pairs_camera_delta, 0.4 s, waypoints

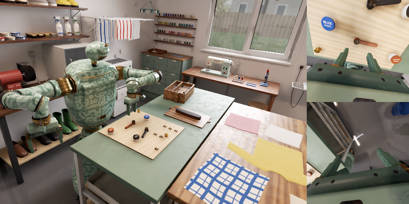R -482 197 885, -6 91 42, -77 23 -60, 110. L -153 70 1374, -6 90 43, -55 33 -77, 56. Base. Camera 757, 7 -90 -42

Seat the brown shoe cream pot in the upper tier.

R: position x=+0 y=+0 z=+0 rotation rx=+0.2 ry=-0.5 rz=+0.2 | L: position x=-81 y=+43 z=-82 rotation rx=-0.6 ry=-2.5 rz=-0.8 grip=-1 | base forward=+0 left=-1 turn_left=+0.0
